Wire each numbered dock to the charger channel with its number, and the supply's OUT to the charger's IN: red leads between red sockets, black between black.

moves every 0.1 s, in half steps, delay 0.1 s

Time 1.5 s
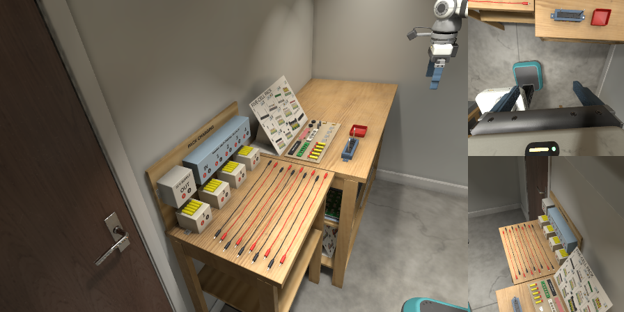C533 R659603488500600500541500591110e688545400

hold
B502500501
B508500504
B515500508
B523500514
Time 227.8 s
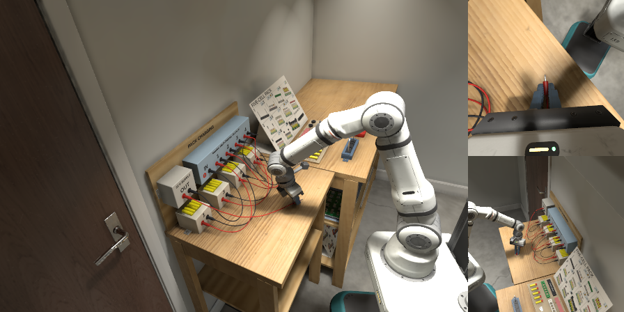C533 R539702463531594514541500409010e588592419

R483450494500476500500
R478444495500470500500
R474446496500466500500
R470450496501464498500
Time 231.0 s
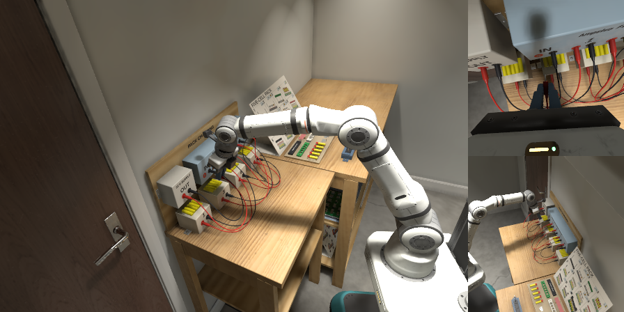C533 R465661462472594520559500581010e568601420

R474514515502488501500
R487508508
R495502503
hold
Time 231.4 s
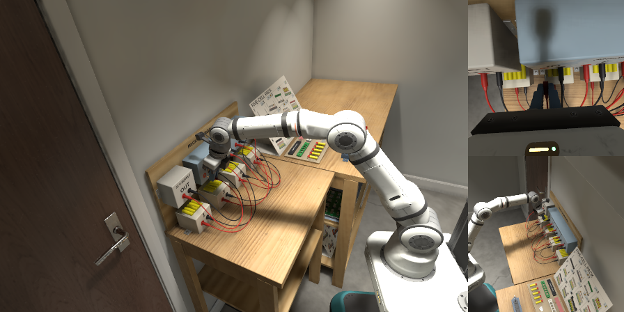C533 R460664464471594518552500585010e565604422

hold
hold
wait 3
R494498504
R489498507498500499500
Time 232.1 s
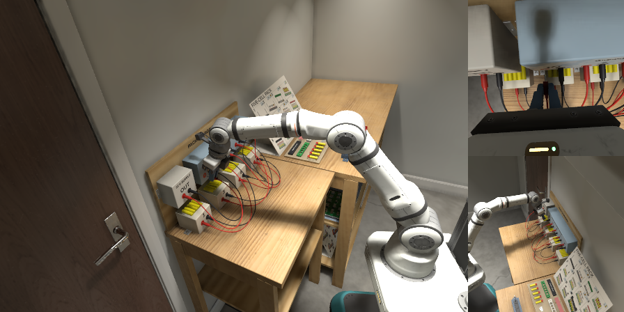C533 R460664464471594518553500585010e564604422

R486500510
R486500510
R484500510
R482500509
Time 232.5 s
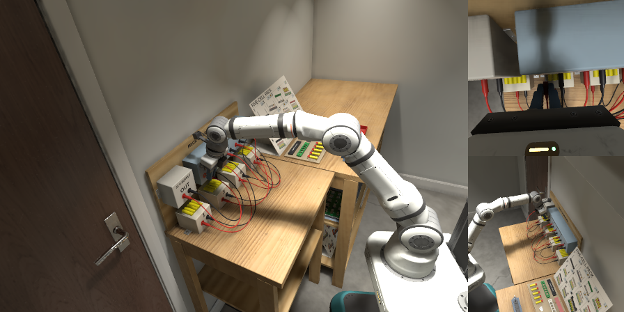C533 R457664466471594517553500585010e561607424

R482500511
R482500511
R481500513
R479500512
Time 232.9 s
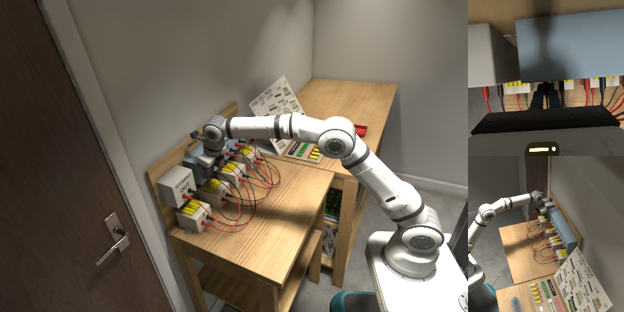C533 R456664467473595517553500585010e558610425

R484500510503500505500
R487500506
R495500503
R503500499
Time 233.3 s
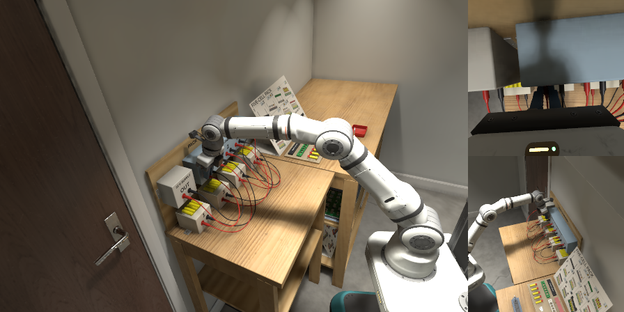C533 R455664468473595517553500585010e558610425

R503500497
hold
hold
R500498500500500500500
hold
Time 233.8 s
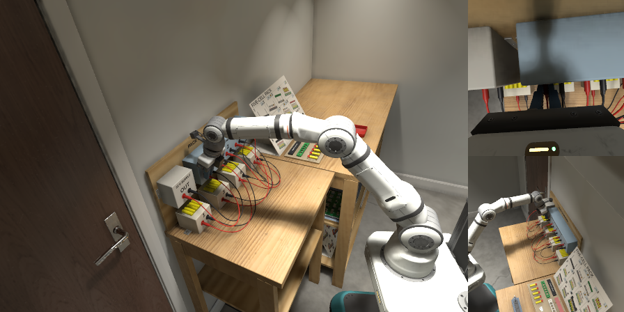C533 R455664468470594518553500585010e560608425

hold
hold
R500498500500500500511
hold
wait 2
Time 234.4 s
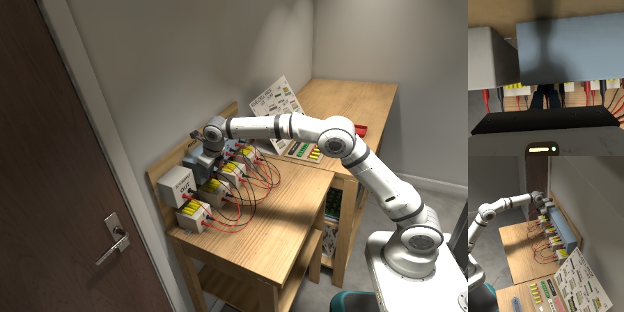C533 R455664468471594518553500585017e560609425

R503500499
hold
R503498499
R503492497
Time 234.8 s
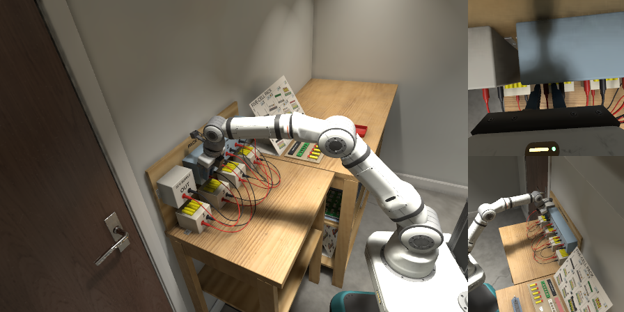C533 R455664468471594518553500585021e560608425

R513484492
R528476484
R544468474500500500540
R558460464500500500540
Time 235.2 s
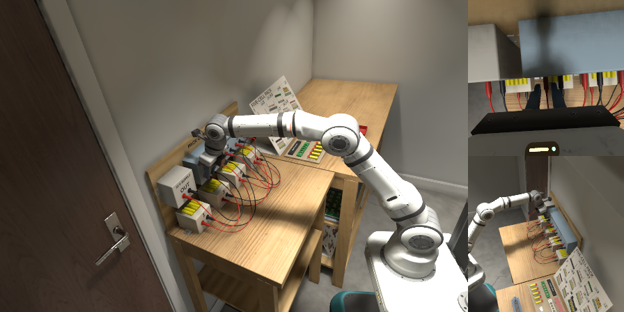C533 R459660465471594518553500585021e565604422

R569450457500500500540
R573440457500500500540
R570436460499500497532
R561440463
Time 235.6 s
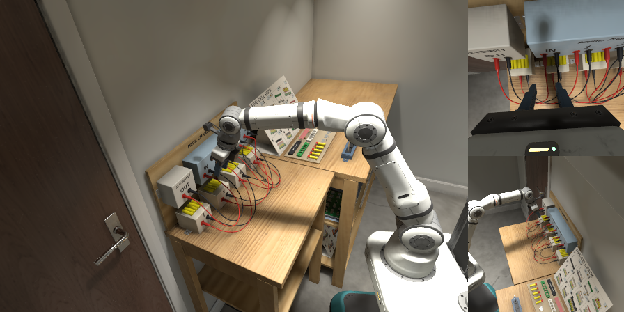C533 R473649457470594518553500585047e581594416

R548450469
R534464480500500500500
R520478490
hold
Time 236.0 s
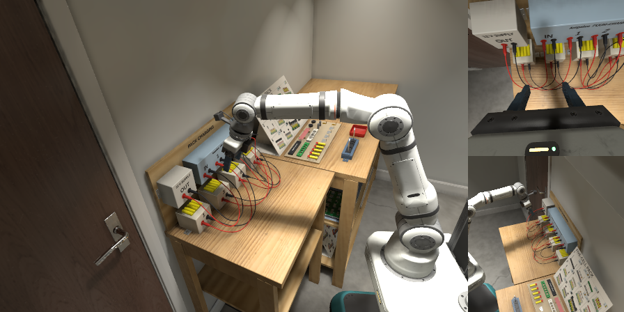C533 R482640451471594518552500585066e588591413

R503498499
hold
hold
hold
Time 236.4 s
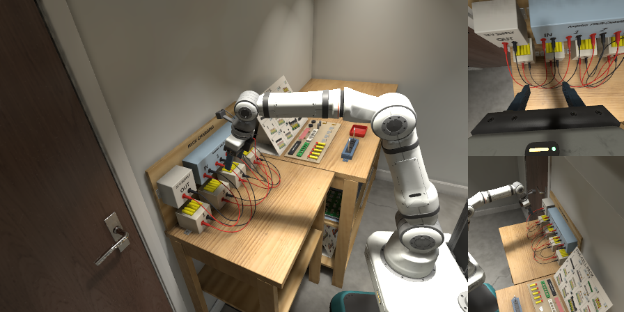C533 R483639451471594518553500585066e589590412

hold
hold
hold
hold
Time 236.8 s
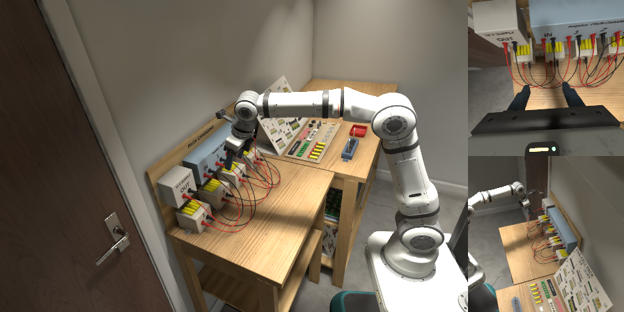C533 R483639451471594518553500585066e589590412

hold
hold
hold
hold
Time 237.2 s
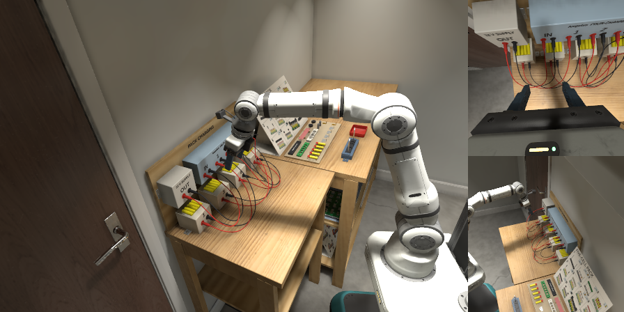C533 R483639451471594518553500585066e589590412

done
